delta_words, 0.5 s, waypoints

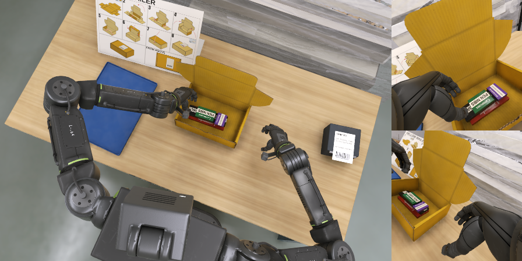R 257 1214 320, -31 95 8, 13 -4 99, 52, tips 13 4 105, 17 70 105, 3 68 106, -11 69 102, -23 64 92. L -4 1218 453, 30 95 -13, -38 0 -92, 32, tips 13 -17 104, 18 -61 105, 3 -61 105, -10 -62 102, -23 -63 92. Base. Camera 2165, 1 96 28, 100 -1 0

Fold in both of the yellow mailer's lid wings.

R right 7 up 15 away 24 tipaway 4 cw 15 tipleft 20 close 23t500515499i500486499m500490499r500491500l500499500 L left 99 up 21 away 43 tipnear 7 ccw 3 tipright 21 close 6t500498500i500501500m500501500r500501500l500501500 B500500500
